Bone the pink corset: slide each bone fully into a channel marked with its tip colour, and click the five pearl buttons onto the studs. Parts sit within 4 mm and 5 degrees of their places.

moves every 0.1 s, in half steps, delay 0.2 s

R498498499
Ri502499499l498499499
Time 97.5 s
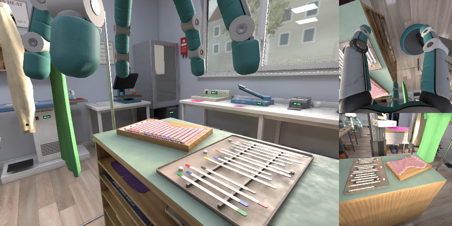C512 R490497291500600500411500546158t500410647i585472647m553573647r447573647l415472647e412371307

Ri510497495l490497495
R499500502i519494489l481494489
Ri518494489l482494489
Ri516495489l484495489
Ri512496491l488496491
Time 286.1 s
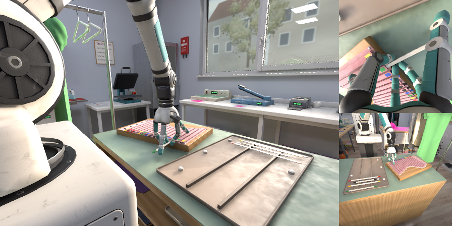C512 R494564412502600505415500552017t500483647i608465634m510513647r490513647l391464632e470428342

R462486430500504500500i504499496l497499497
R456496416500504500500
R455500410500504500500m500500499
R460500415500504500500t500501499i502499498l499500499
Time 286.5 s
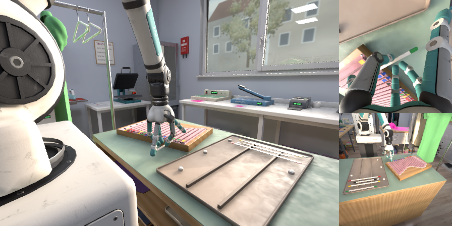C512 R487561399503600505416500554018t500483647i608465634m510513647r490513647l388464630e465421333

R465500427500504500500i505498496
R474508450
R488520476i504499496
R504522501i502499498
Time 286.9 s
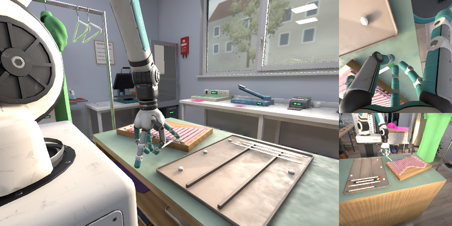C512 R479562384503600505417500556017t500484646i611464631m510513646r490513647l388463629e462416325

R519510523
R531500541
R541496558
R546496568
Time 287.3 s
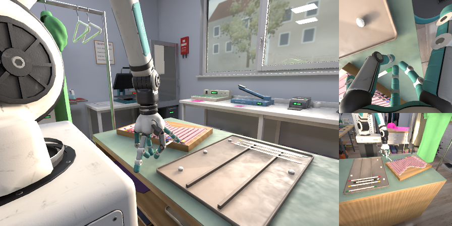C512 R482565389503600505417500556017t500484646i613463629m510513646r490513647l387463629e464419330

R550496571
R546498563
R540498554
R531496541
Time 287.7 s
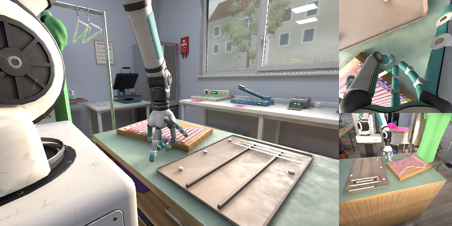C512 R492565403503600504417500556017t500484646i613463629m510513646r490513647l387463629e469425338

R522496528
R511496515
R505498505
hold
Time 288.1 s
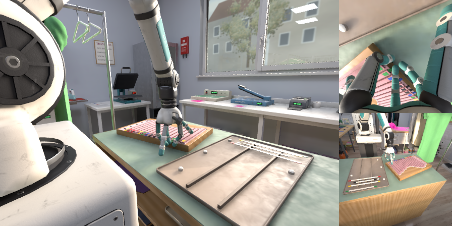C512 R497565410503600504417500556016t500484646i613463629m510513646r492513647l387463629e471428341

hold
hold
R496478491r497500500
R495458486500502500500r496500500
R512452487500512500500r498500500
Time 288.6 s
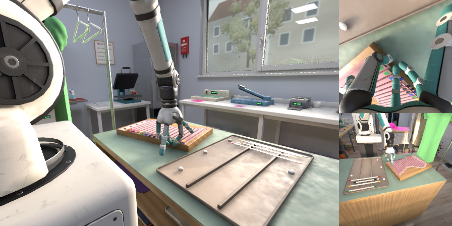C512 R497564411503600505417500556016t500484646i613463629m510513646r492513646l387463629e471427340

R537462493500524500500r500500501
R556478500500534500500
R562492502500536500500r501500500
R564498500500538500500
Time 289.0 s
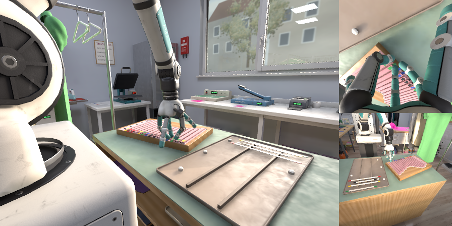C512 R502556409504600505424500566017t500484646i613463629m510513646r489513647l387463629e472425336

R564498500500538500500
R564498500500538500500
R565498498500538500500
R564498500500538500500
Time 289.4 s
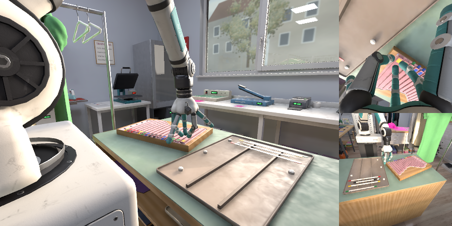C512 R516556410504600503446500584017t500484646i613463629m510513646r490513647l387463629e478428338

R564498500500538500500
R566498501501538498500
R564496500501536498500
R564498500500536500500
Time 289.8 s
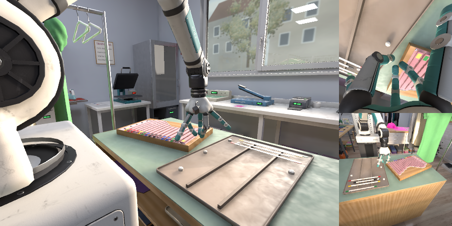C512 R530556410504600502471500596017t500484646i613463629m510513646r490513647l387464629e484432340

R564498500500538500500
R564498500501538498500
R564498500501538498500
R564498500500538500500
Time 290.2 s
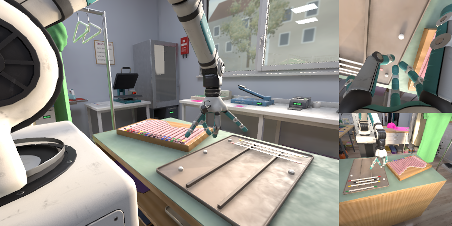C512 R543556411505600500499500600017t500484646i613463629m510513646r490513647l387463629e491438342

R566498501500538500500
R564498500500536500500
R565498498501536498500
R564498500501538498500
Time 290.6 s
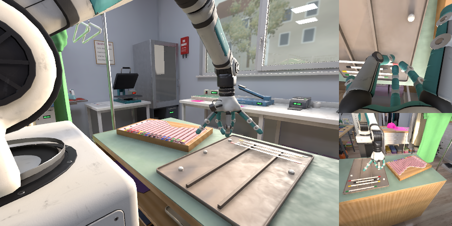C512 R557556411504600498527500596017t500484646i613463629m510513646r490513647l387463629e498445343

R564496500501538498500
R564498500502538501500
R565498498502538501500
R562498500500536500500
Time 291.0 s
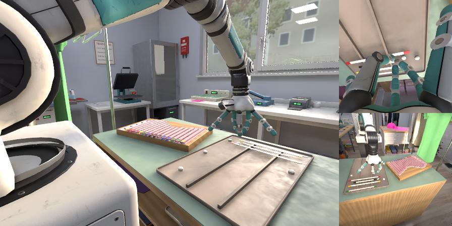C512 R571555412504600497552500585017t500484646i613463629m510513646r490513647l387463629e505454345

R558498501501532498500
R542498498501526498500
R526498496501518498500
R515496498501510498500
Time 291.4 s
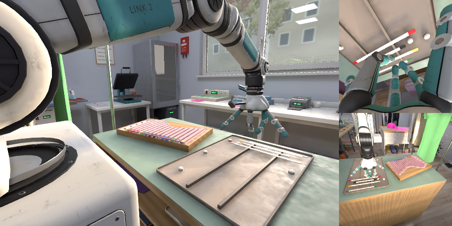C512 R584556412503600496572500569017t500484646i613463629m510513646r490513647l387464629e512466346

R509498498
hold
hold
hold
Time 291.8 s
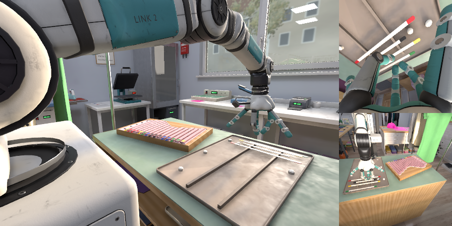C512 R587555413504600496577500564017t500484646i613463629m510513646r490513647l387463629e513469346

hold
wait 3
R493508480
R486522457
R481532437
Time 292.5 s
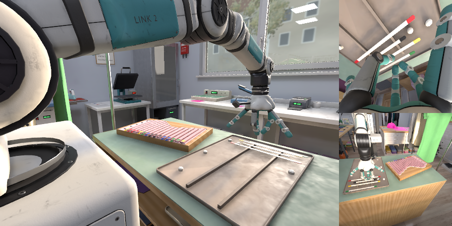C512 R587556411504600496576500564017t500484646i613463629m510513646r490513647l387463629e512467346

R477540430
R481542446
R490540468
R493528486
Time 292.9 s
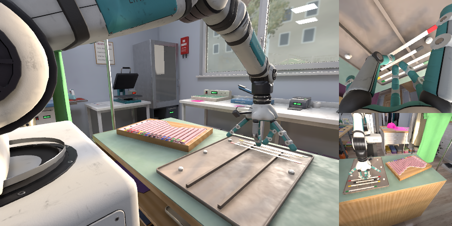C512 R583565399504600496576499564017t500484646i613463629m510513646r490513647l387463629e511457341

R494516490499500502500
R495502495
hold
hold
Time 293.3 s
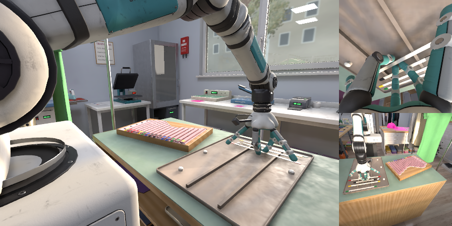C512 R581569397503600496576500564017t500484646i613463629m510513646r490513647l387463629e512457340

hold
Rt500501500m499499500r501499500
Rt500504500m497497500r503496500
hold
Rt500504500m497496500r503496500
Rt500499500m497496500r500499500
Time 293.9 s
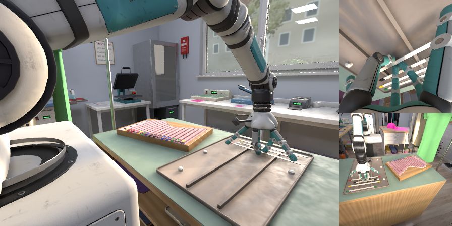C512 R581569397503600496576500564011t500487647i613463629m508512647r492511647l387463629e512457340

Rt500501499m500499499r501498499
Rt500503498i498501502m499499498r502497498l502501502
Ri497501503l504501504
Ri497501503r502498499l505502505
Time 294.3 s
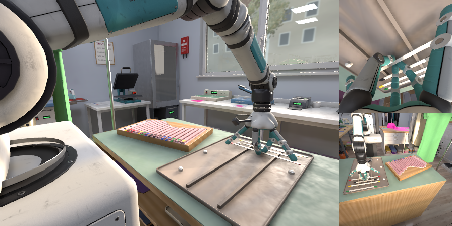C512 R581569397503600496576500564010t500486647i612463630m507510647r492510647l388464629e512457341

Rt500503499
R501494498m499498500l501500501
R499474498
R492452498500498500500
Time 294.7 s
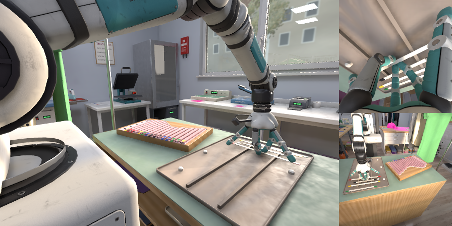C512 R581569397503600496576500564010t500487647i610464632m507511646r493510647l392465634e512457340

R467444502500488500500
R438450509500478500500
R414468513500470500500
R401486514500464500500
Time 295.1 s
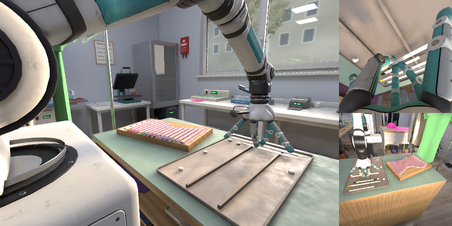C512 R575559398504600496571500571010t500487647i609464632m507511647r493510647l391465633e506448339

R395496514499462502500
R393498516501462502500
R395498516501462502500
R395498514500462500500
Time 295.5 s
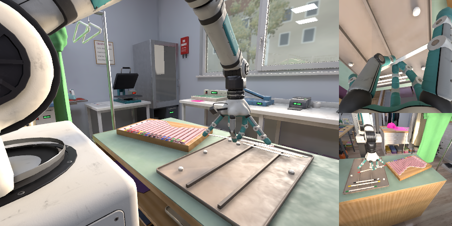C512 R553558402504600498549500587010t500487647i609464632m507511647r493510647l391465633e495438339

R395498514500462500500
R395498514499462502500
R397496515499462502500
R395498514501462502500
